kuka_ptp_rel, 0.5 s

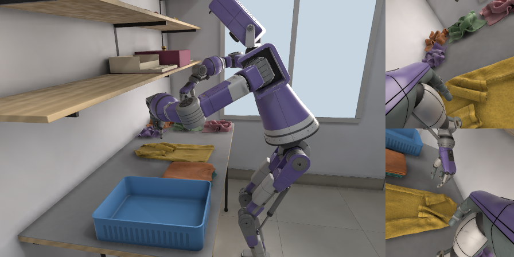R joints 124 74 -108 123 89 -44 -1, 437 -202 231, 0 1 -100, 65 76 1, 32, tips 15 15 124, 15 79 125, 7 43 74, -10 40 66. L joints 84 35 -70 88 81 -57 -26, 530 46 131, -1 0 -100, -34 94 1, 19, tips 15 -23 124, 16 -71 125, 6 -43 74, -10 -40 66. Torso joints 453. Base. Camera 112 1211 569, 20 -93 -32, -98 -20 -3

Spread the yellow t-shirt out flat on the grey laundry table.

R: GRIP(31.8)
L: PTP_REL {A1 -3.81, A2 -5.71, A3 -0.37, A4 -11.05, A5 2.29, A6 2.37, A7 -12.97}
L: GRIP(18.3)
L: SET_thumb({thumb_x 0.0, thumb_y -2.2, thumb_z 0.0})
L: SET_index({index_x -0.1, index_y 1.9, index_z 0.1})
